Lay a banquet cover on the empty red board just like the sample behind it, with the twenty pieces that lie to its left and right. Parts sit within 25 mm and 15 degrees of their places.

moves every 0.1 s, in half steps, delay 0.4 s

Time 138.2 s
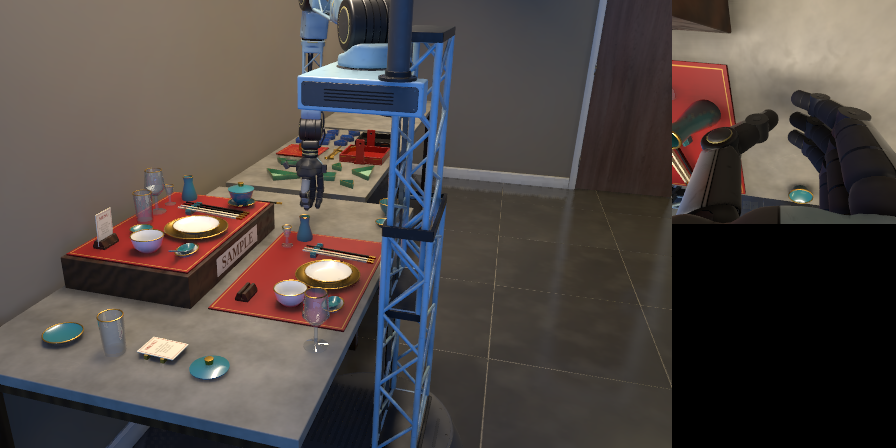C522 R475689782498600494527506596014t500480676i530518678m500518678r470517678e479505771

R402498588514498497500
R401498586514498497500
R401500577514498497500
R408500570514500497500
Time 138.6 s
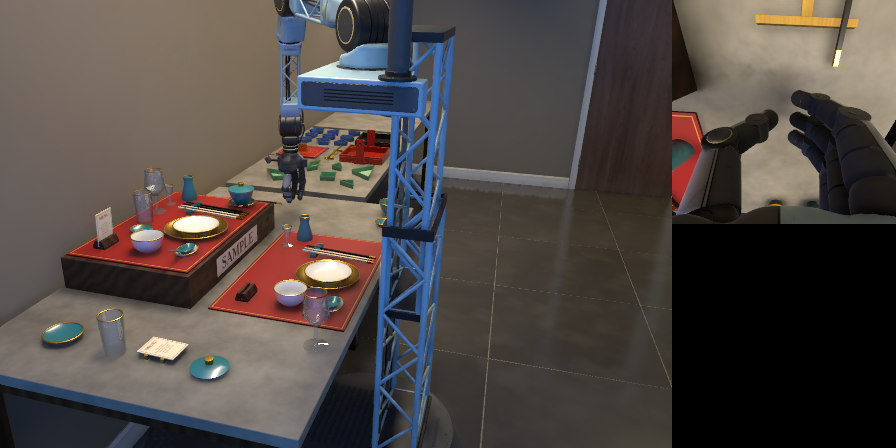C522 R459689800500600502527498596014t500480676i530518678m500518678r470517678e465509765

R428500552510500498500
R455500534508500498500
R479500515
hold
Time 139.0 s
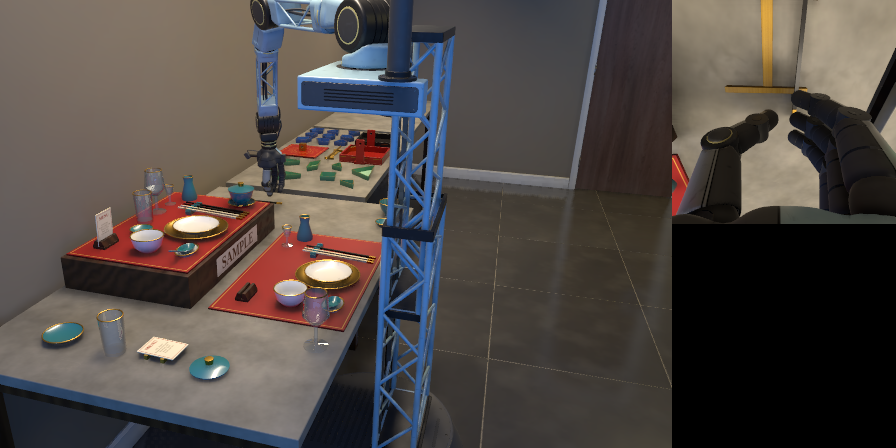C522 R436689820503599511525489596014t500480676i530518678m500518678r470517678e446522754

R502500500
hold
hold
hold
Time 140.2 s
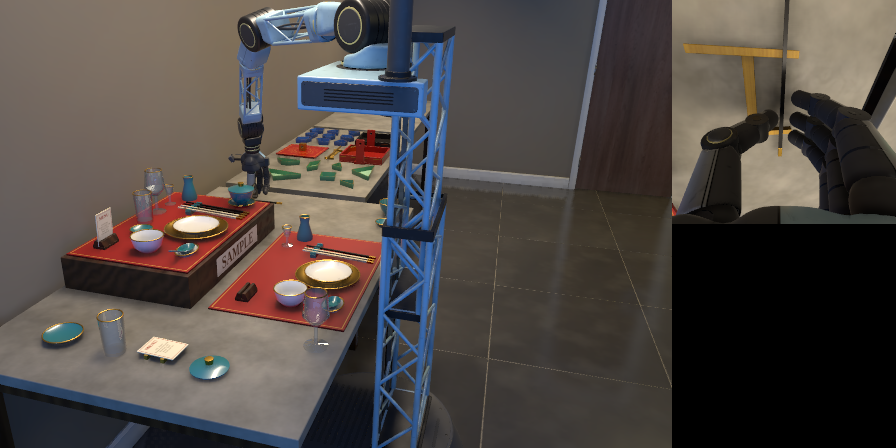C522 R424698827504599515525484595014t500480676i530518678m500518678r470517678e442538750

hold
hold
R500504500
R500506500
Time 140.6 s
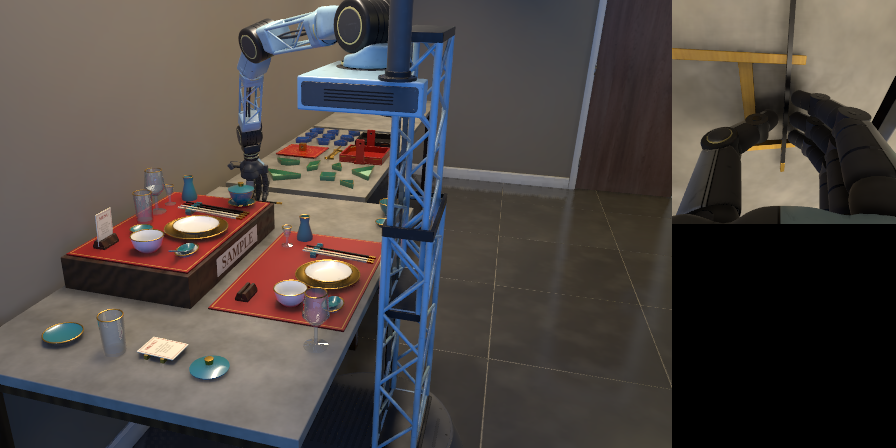C522 R423703827504599515525484595014t500480676i530518678m500518678r470517678e442542749

hold
hold
R500504500
hold
R500504500
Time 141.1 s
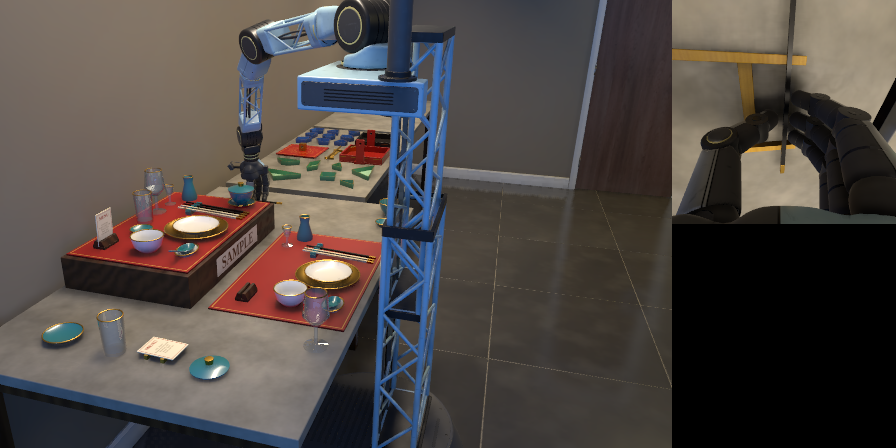C522 R423703827504599515525484595014t500480676i530518678m500518678r470517678e442542749

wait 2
Rt500503500i500496500m500496500r500497500
R500502500t500504500i500494500m500495500r500495500
Rt500504500m500495500
Rt500504500i500494500m500495500r500495500
Rt500504501i500494500m500495500r500495500
Rt500499501m500495500r500495500
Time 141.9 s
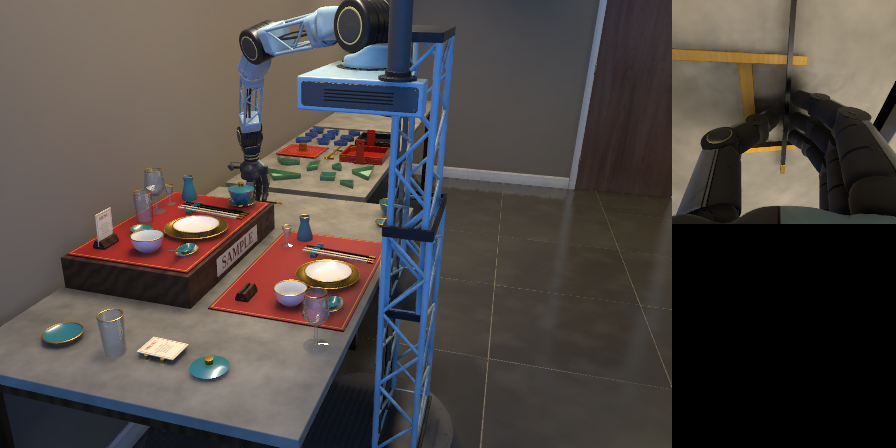C522 R423703827504599515525484596013t500481676i530517678m500517678r470517678e443543750

Rt500501499i500499499m500499499r500499499
Rt500505497i500498498m500498498r500498498
Rt500508496i500497498m500498498r500498498
hold
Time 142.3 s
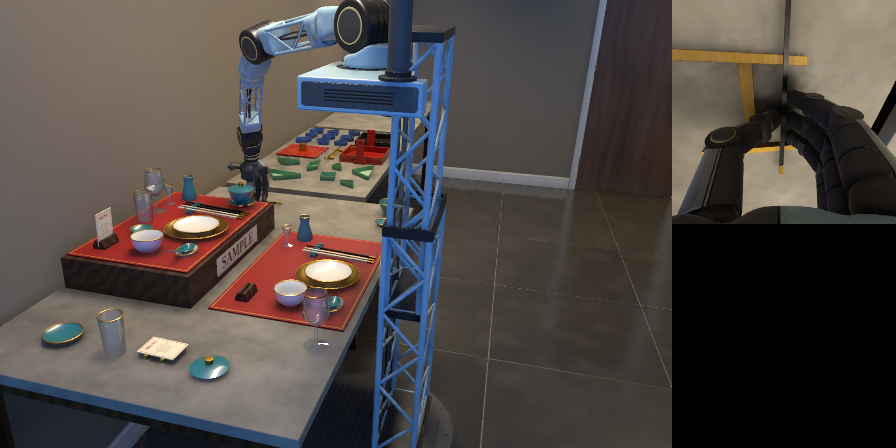C522 R423703827504599515525484595003t500485676i530511679m500511679r470512678e442543749

Rm500497499r500497499
hold
R502496500
R503482497
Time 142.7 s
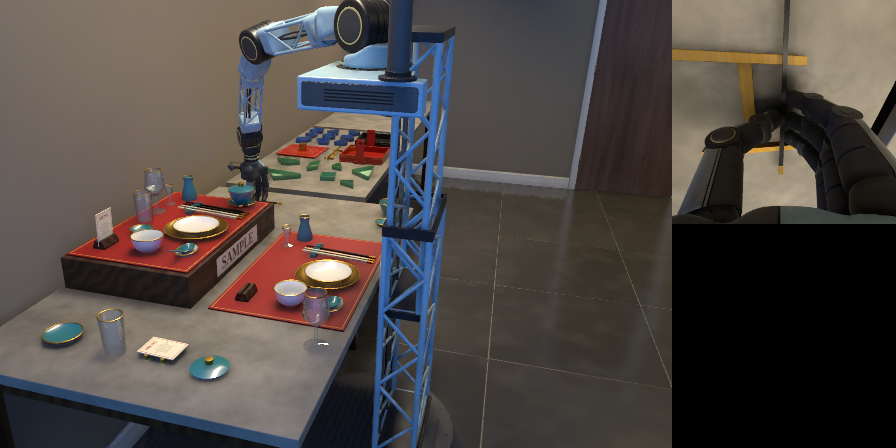C522 R423704827504599515525484595002t500485675i530510678m500511678r470511678e442543749

R509466494
R536456477496500501500
R566456457492500502500
R591458441488500503500
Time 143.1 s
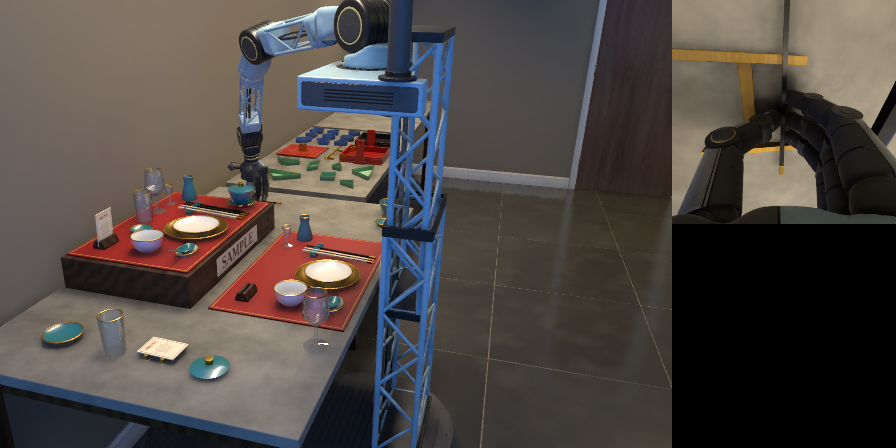C522 R424703827504599515525484595002t500485675i530510678m500511678r470511678e442541750

R604464429488502503500
R606470421486502503500
R605474415486502503500
R602476411484500504500
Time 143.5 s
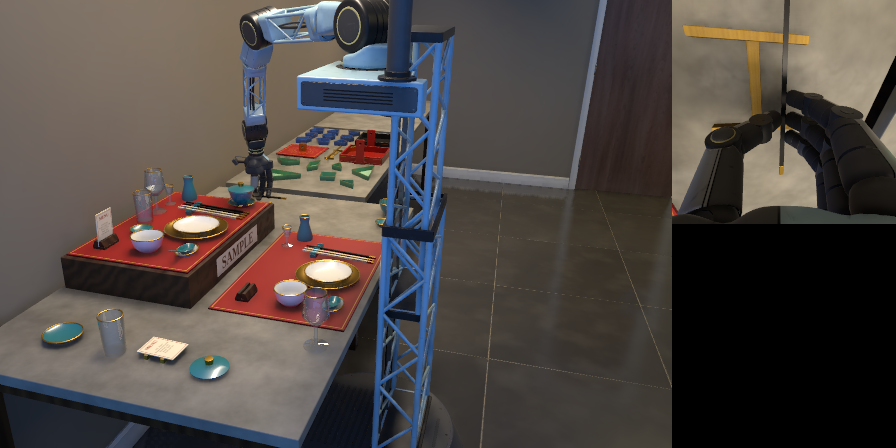C522 R433695820503599513525487596002t500485675i530510678m500511678r470511678e447524755

R599478408484500504500
R596478405484502504500
R591480402486502501500
R588482396486502501500
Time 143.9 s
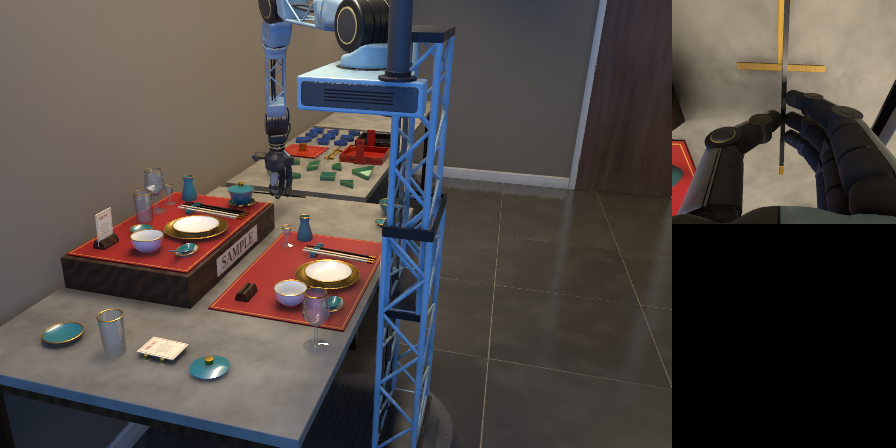C522 R454688804500600505527495596002t500485675i530510678m500511678r470511678e464508764

R583482393484502504500
R581482392484502504500
R576480391484502504500
R569482385484500504500
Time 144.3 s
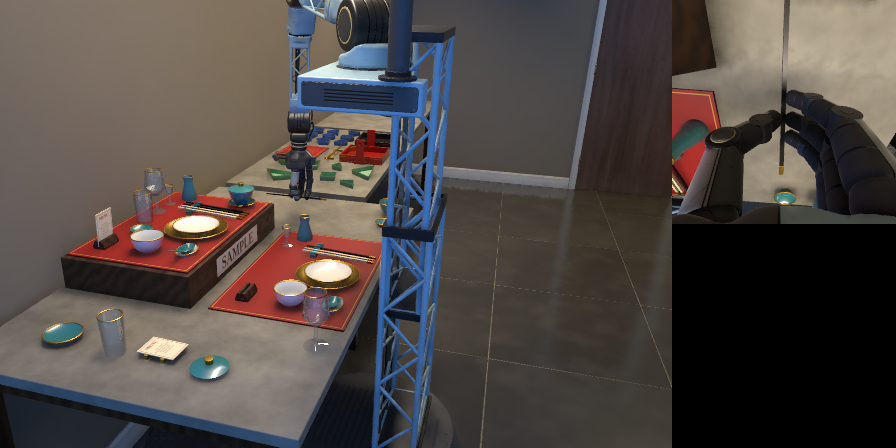C522 R473684784498600495527505596002t500485675i530510678m500511678r470511678e482499771

R564482384486500503500
R560482383486502503500
R557484379486502503500
R552494376486502503500
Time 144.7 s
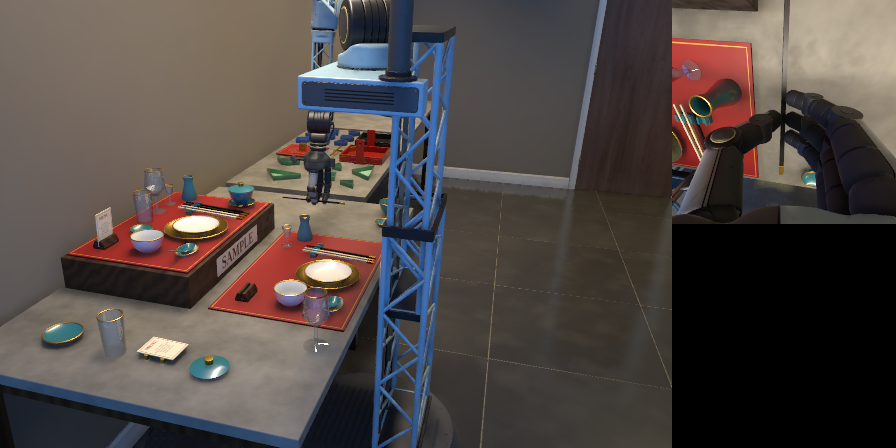C522 R489680761495599486528515595002t500485675i530510678m500511678r470511678e502495775

R548506375486500503500
R543530380486500503500
R536552393489502505500
R525574418490502502500
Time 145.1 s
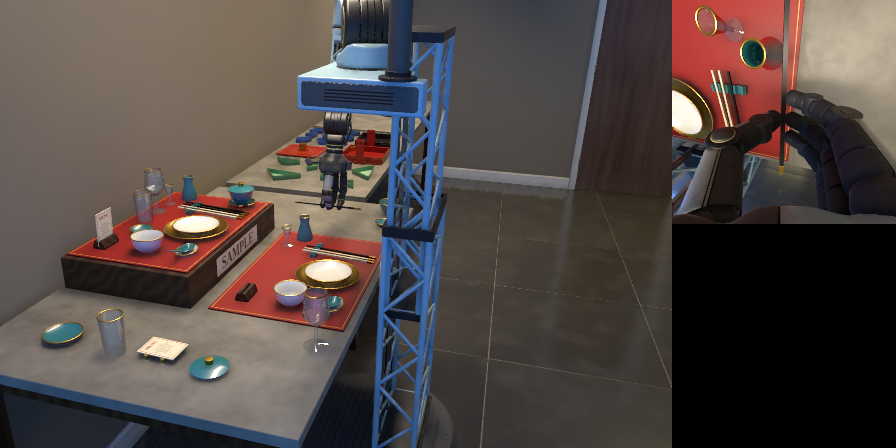C522 R502676736493597477528524593002t500485675i530510678m500511678r470511678e519497776

R516584447494500501500
R506576472
R502558489
R502538500
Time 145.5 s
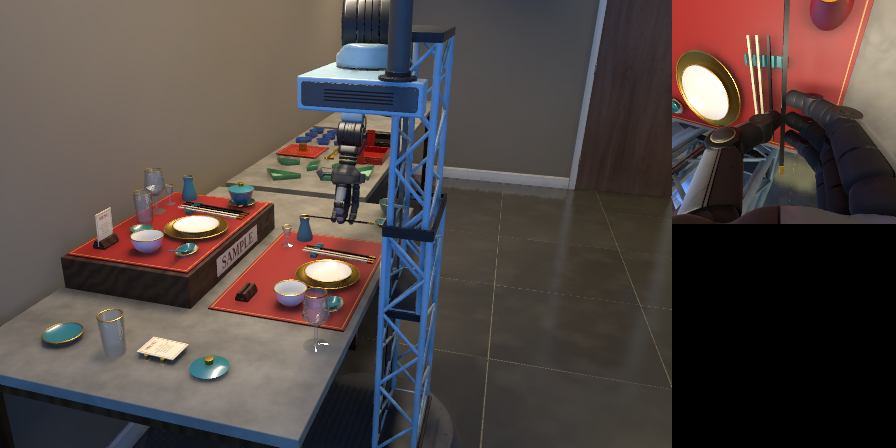C522 R510684712490595469528532590002t500485675i530510678m500511678r470511678e533515778

R500524500
R500512502
R500504500
hold
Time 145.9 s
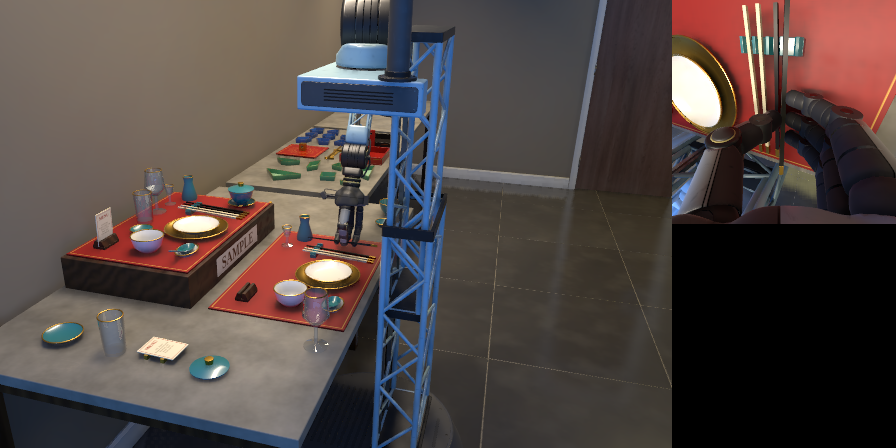C522 R512698707490594468528534590002t500485675i530510678m500511678r470511678e535530778

hold
R499496496
R498492492
R498496490
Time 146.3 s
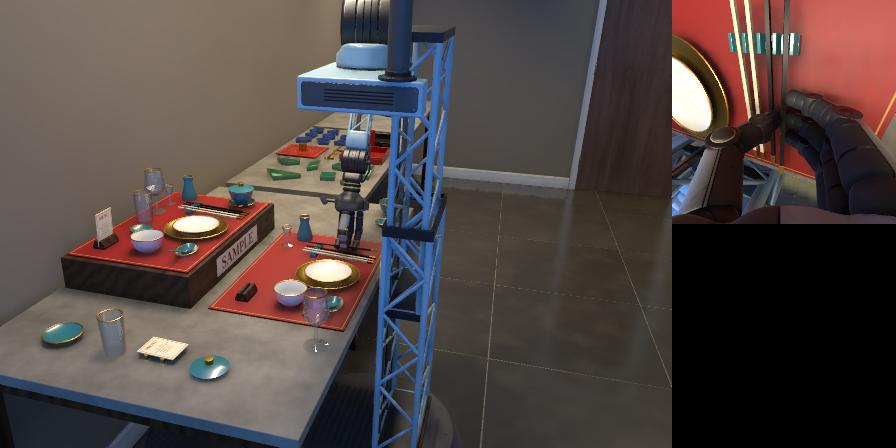C522 R512700707490594468528534590002t500485675i530510678m500511678r470511678e535531778

R496504493
hold
R500502498
hold
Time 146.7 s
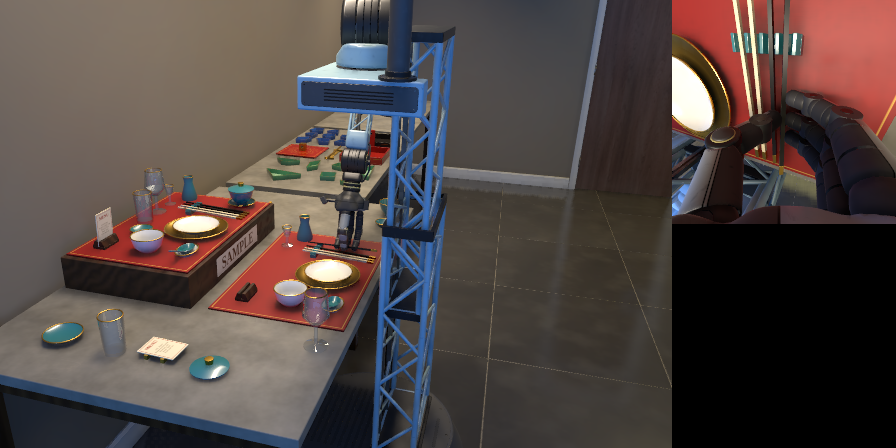C522 R511700706490594468528534590002t500485675i530510678m500511678r470511678e535531778

hold
R500502500t500505498m500498499
Rt500502500i500499500m500499500r500499500
Rt500499500i500501500m500501500r500501500
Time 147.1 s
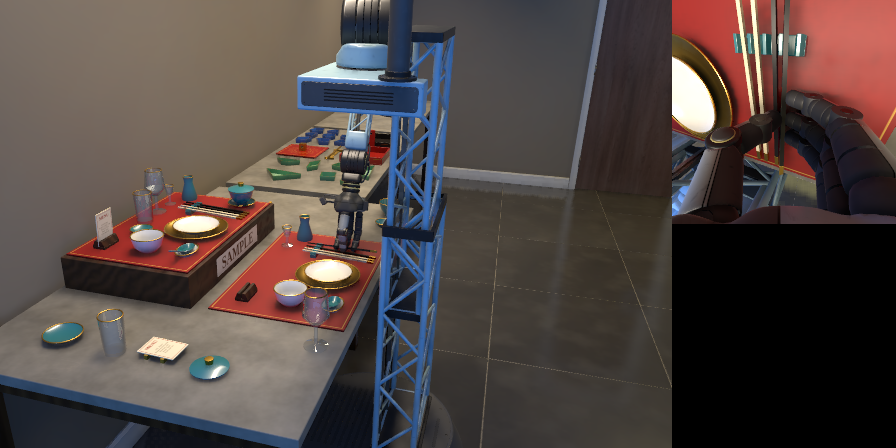C522 R511700705490594468528534590002t500485675i530510678m500511678r470511678e534532778

hold
Rt500499500i500501500m500501500r500501500
Rt500499500i500501500m500501500r500501500
Rt500497500i500503500m500503500r500503500
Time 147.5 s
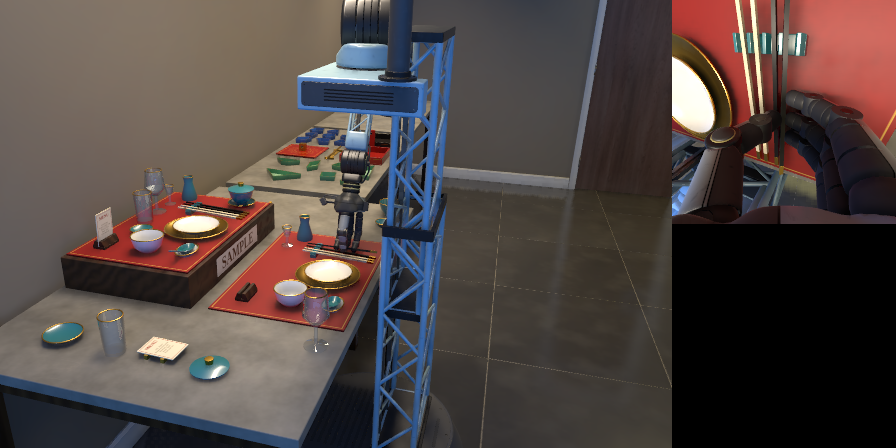C522 R511701705490594468528534590003t500485676i530510678m500511678r470512678e534532778

Rt500493500i500509500m500508500r500507500
R500496502t500489500i500512500m500511500r500510500
R501490504t500487500i500514500m500513500r500512500
R501474504t500487500i500513500m500513500r500513500
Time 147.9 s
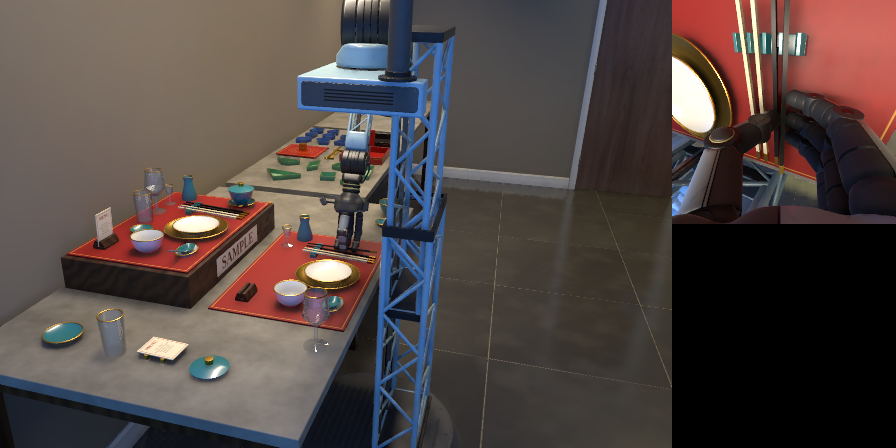C522 R511701705490594468528534590006t500483676i530512678m500512678r470513678e534532778

R498454500t500487500i500512500m500512500r500513500
R490424494500498500500t500487500i500512500m500512500r500512500
R480400484500496498500t500487500i500512500m500512500r500512500
R460388471500492498500t500488500i500512500m500512500r500512500
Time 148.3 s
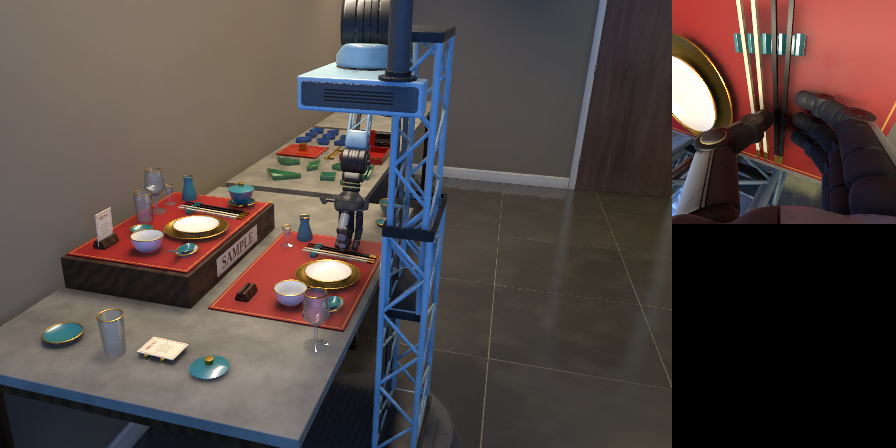C522 R511699706490594468528534590029t500472676i530524678m500524678r470524678e535531778

R441392459500488498500t500488500i500512500m500512500r500512500
R428412450499484496500t500488500i500512500m500512500r500512500
R423432445499482496500t500487500i500512500m500512500r500512500
R420452443500482498500t500487500i500512500m500512500r500512500
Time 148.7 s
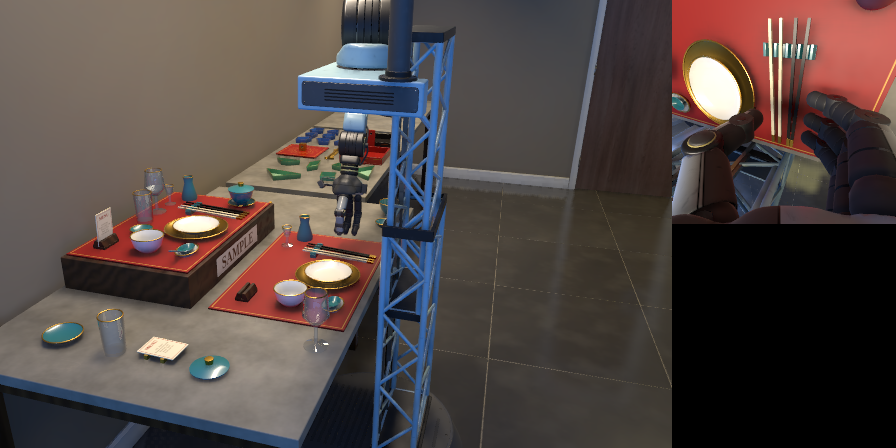C522 R509682704491594468527533590057t500458676i530539678m500539678r470539678e531517779

R421462445498482499500t500487500i500511500m500512500r500511500
R423472445498482499500t500487500i500511500m500511500r500511500
R421478445500484500500t500487500i500511500m500511500r500511500
R422484443500484500500t500488500i500512500m500511500r500512500
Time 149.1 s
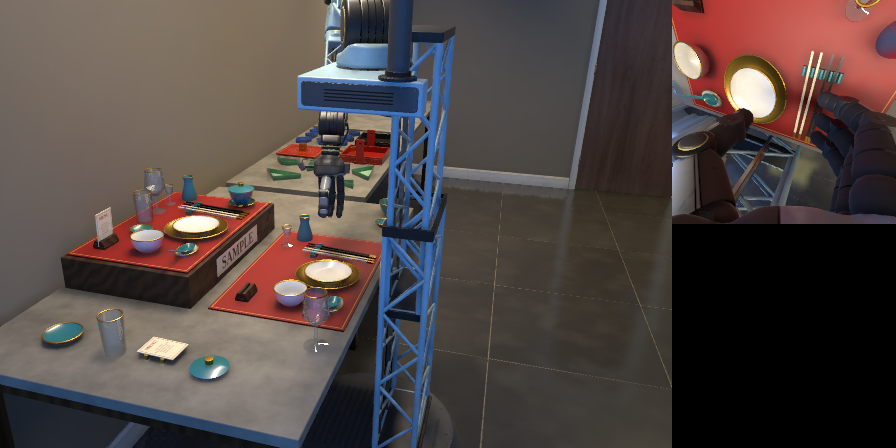C522 R494665693497595467517533593085t500444676i530553679m500553678r470553678e507501777

R425486444498484500500t500487500i500512500m500512500r500512500
R423490445499484502500t500488500i500512500m500512500r500512500
R423492447500484502500t500488499i500511499m500512499r500511499
R428496448500484502500t500493500i500508499r500508499
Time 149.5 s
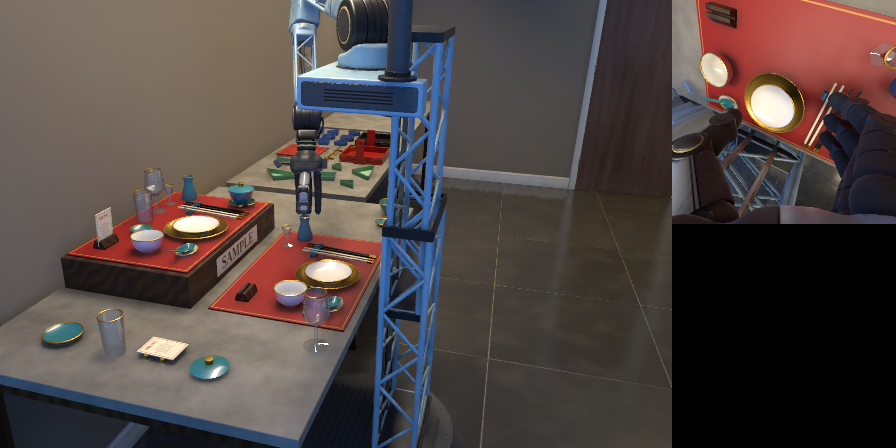C522 R477659680502594467505533594117t500428676i530568679m500568679r470568679e472496766

R428498448500484502500t500496500
R430498449500484500500r500502500
R430498449502484500500m500501500
R431498451502484501500
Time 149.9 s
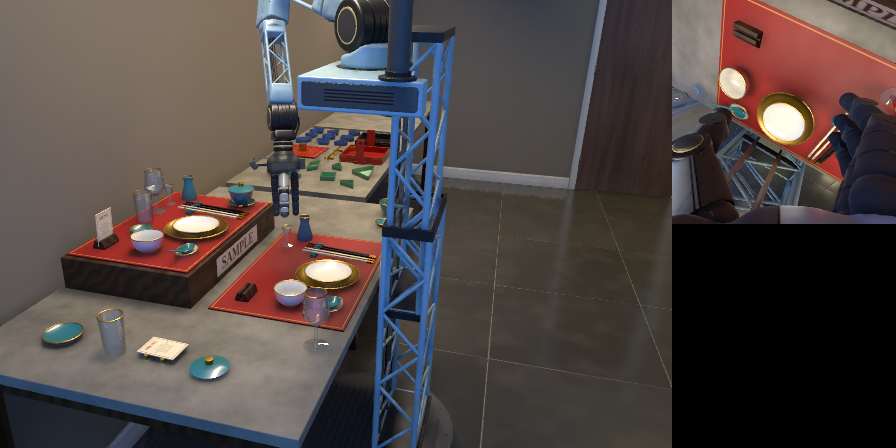C522 R461657669505594468493533594144t500415676i530582678m500582678r470582678e448493751

R432498451502486501500
R437498453502486501500
R436498456502486501500
R438498455502486501500
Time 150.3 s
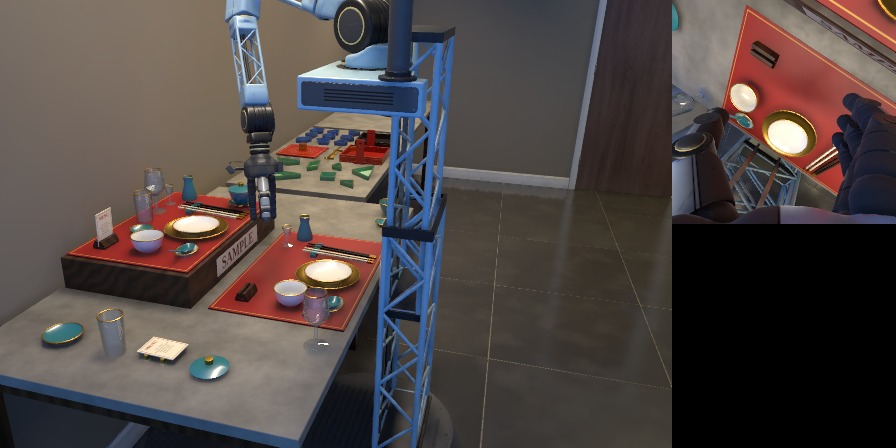C522 R447657659509595470482532593148t500413676i530584678m500584678r470584678e429488731

R440498457502486501500
R443496458502488501500
R443498458502488501500
R443498458504488501500
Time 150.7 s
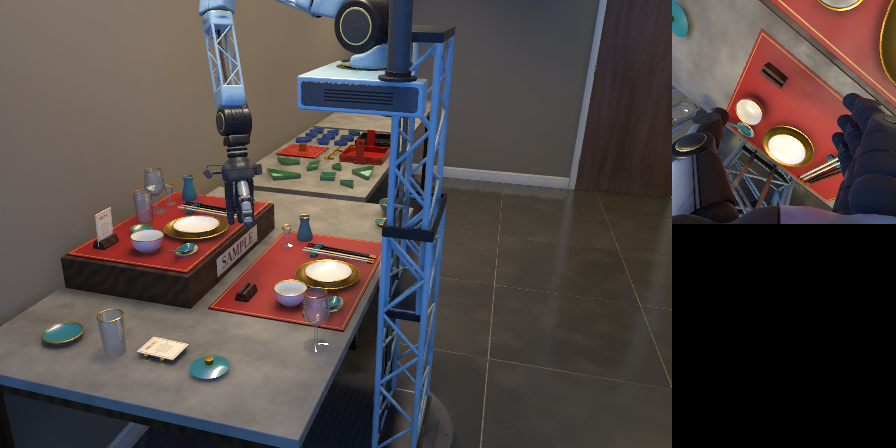C522 R435657650511595472474530592148t500413676i530584678m500584678r470584678e418484714

R443498458504488501500
R444498456504486501500
R443498458504486501500
R440498457505486503500
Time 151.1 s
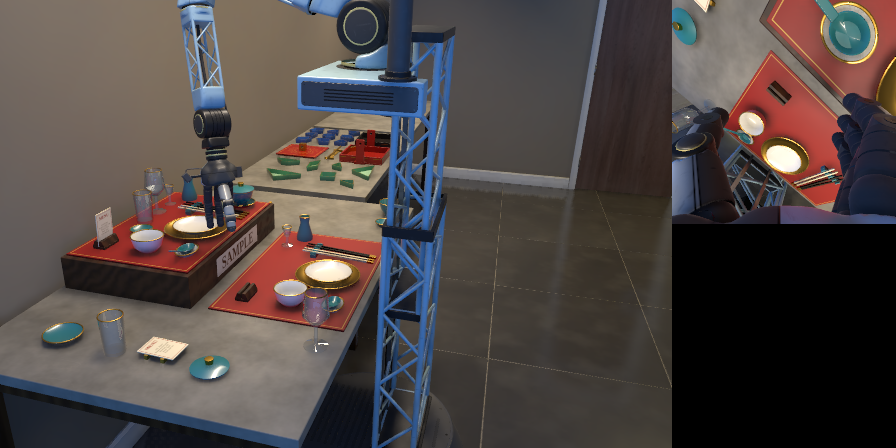C522 R422657640513596475465528589148t500413676i530584678m500584678r470584678e409477684

R440498455505486503500
R437498452505486503500
R432498451505486503500
R425498446507484502500
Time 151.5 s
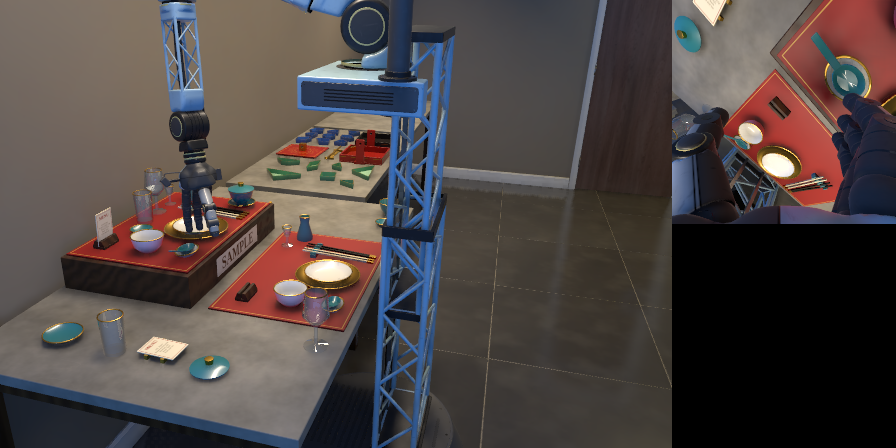C522 R410656631515597479456525586148t500413676i530584678m500584678r470584678e406474660

R420498441507482504500
R409496431508478506500
R402498425508476508500
R392500419508476508500
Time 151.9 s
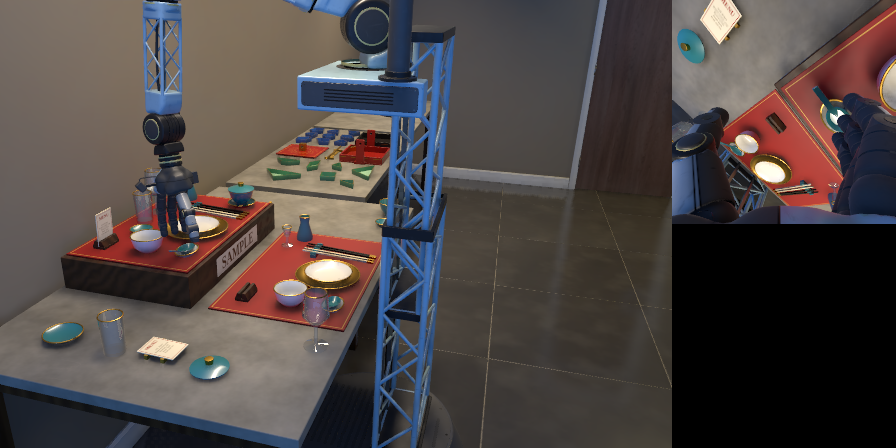C522 R398656623515597483448523582148t500413676i530584678m500584678r470584678e407474642

R389506416509476510500
R385512417509474512500e518562405
R388520418507474513500e513576419
R390532420505476513500e507588437
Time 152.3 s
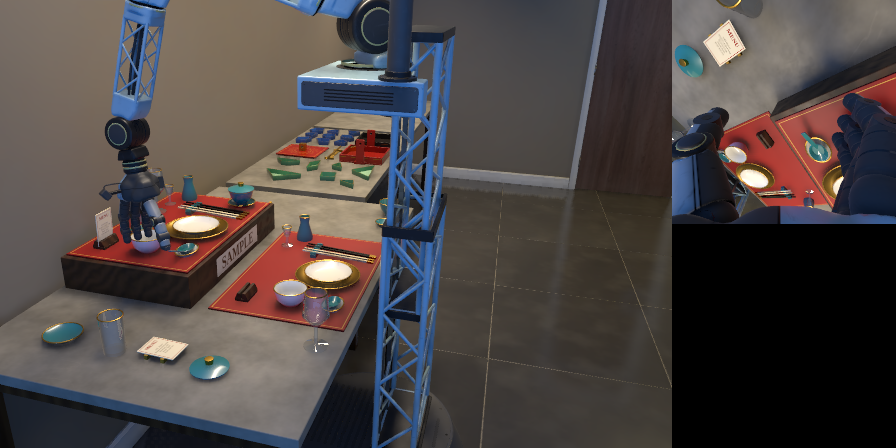C522 R375656606513599491433516573148t500413676i530584678m500584678r470584678e411480613

R395544423505476513500e499604453
R405562432503478514500
R418578442503482512500
R438594457500488510500e488628503
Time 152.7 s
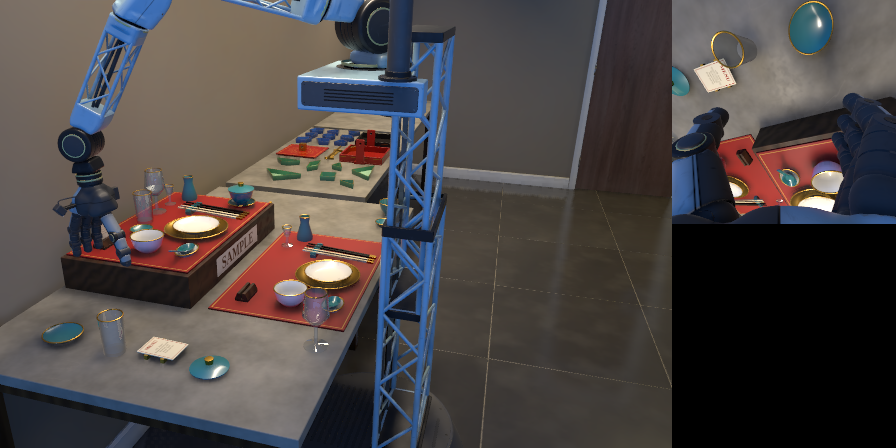C522 R352660588507600498420507560148t500413676i530584678m500584678r470584678e414496596

R456602470500490508500e488626519
R474590488
R487566497
R497536503
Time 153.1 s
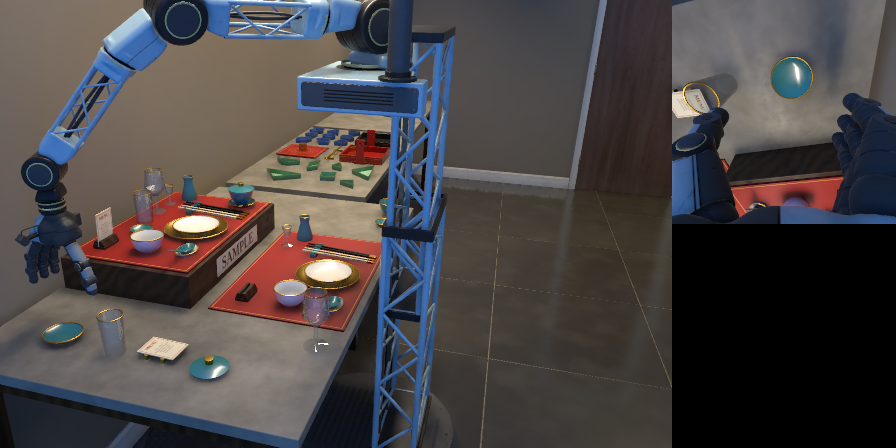C522 R335675575501600502412500548148t500413676i530584678m500584678r470584678e413522591

R501514504
hold
hold
hold
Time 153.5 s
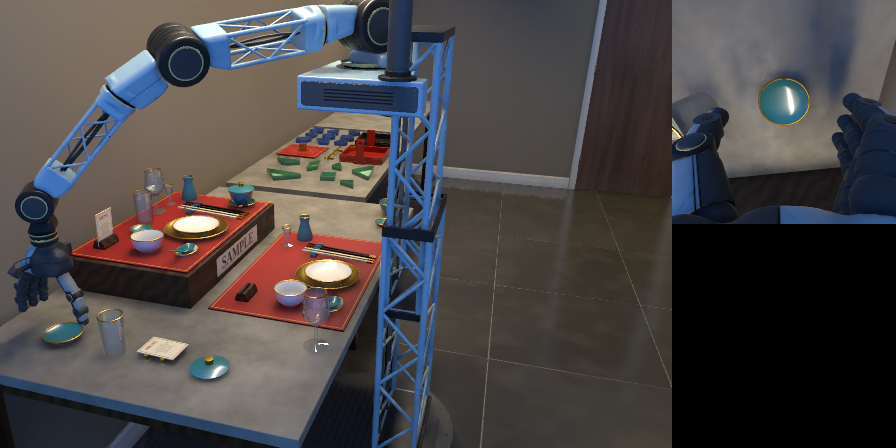C522 R331689573499600502411498546148t500413676i530584678m500584678r470584678e412539594

hold
R501514504t500504500i500497500m500496500r500496500
R501532504498500500500t500507500i500493500m500492500r500493500
R501550506t500510500i500490500m500490500r500490500
R497552505t500510500i500490500m500490500r500490500
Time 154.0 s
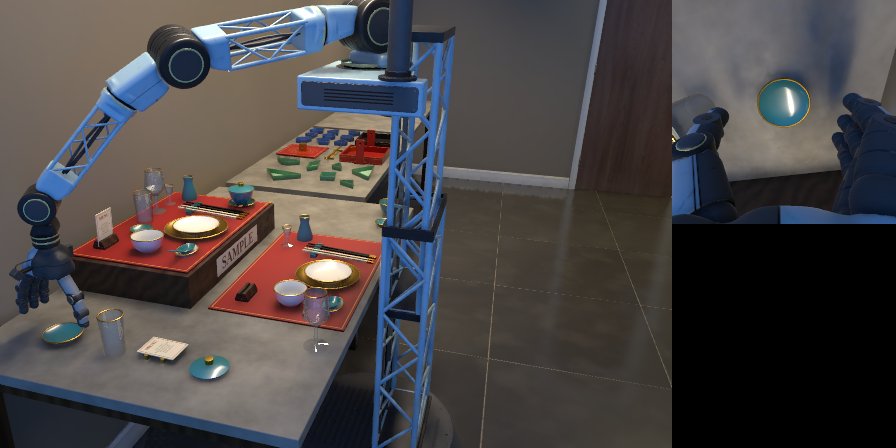C522 R331689573499600501411498546148t500413676i530584678m500584678r470584678e412539595

R499546504t500508500i500490500m500490500r500490500
R500534502t500506500i500489500m500489500r500489500
R500524500t500506499i500489500m500488500r500489500
R500518502t500506499i500489500m500488500r500488500
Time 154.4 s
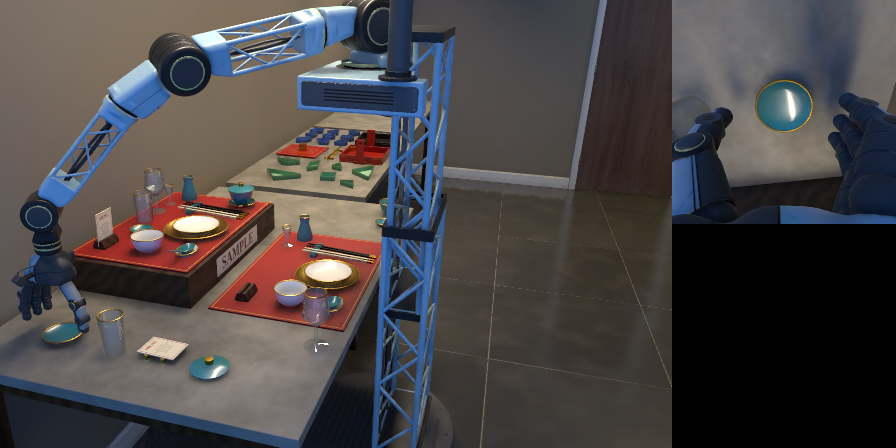C522 R331695574499600501411498546134t500420676i530577678m500577678r470577678e412545596

Rt500508499i500489500m500489500r500489500
Rt500508500i500488500m500489500r500488500
Rt500509500i500488500m500489500r500489500
Rt500510500i500495500m500495500r500495500
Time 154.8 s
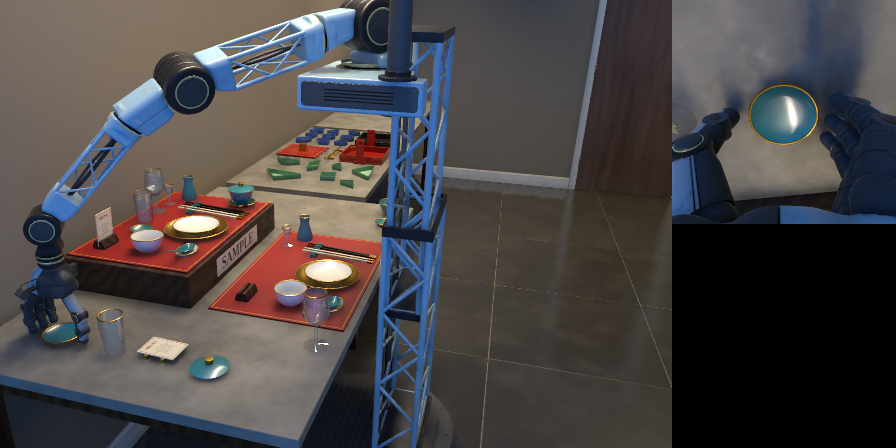C522 R331703574499600501411498546109t500429676i530562678m500562678r470562678e413555599

Rt500498500i500495500m500501500r500495500
Rt500502500i500501500m500498500r500499500
Rt500504501i500499500m500494500r500499500
Rt500508501i500498500m500493500r500498500
